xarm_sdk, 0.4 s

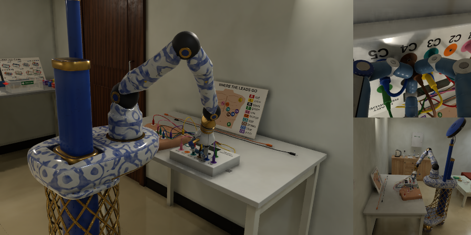R 366 -155 65, 21 36 -91, 46 78 42, 7, tips 0 -8 129, 13 5 133, -11 5 133. Base. Camera -665 -981 614, 69 66 -28, 70 -72 3
arm.set_servo_cartesian([366.0, -154.6, 64.7, 155.3, -0.1, 149.4])
arm.set_gripper_position(40)
arm.move_thumb(0.0, -7.8, 129.5)
arm.move_index(12.5, 5.2, 133.1)
arm.move_middle(-11.5, 5.2, 133.1)
base.move(0.0, 0.0, 0.0)

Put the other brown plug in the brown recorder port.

arm.set_servo_cartesian([366.0, -154.8, 64.2, 155.3, -0.1, 149.4])
arm.set_gripper_position(127)
arm.move_thumb(0.0, -18.0, 132.9)
arm.move_index(15.8, 9.6, 132.0)
arm.move_middle(-16.0, 9.6, 132.4)
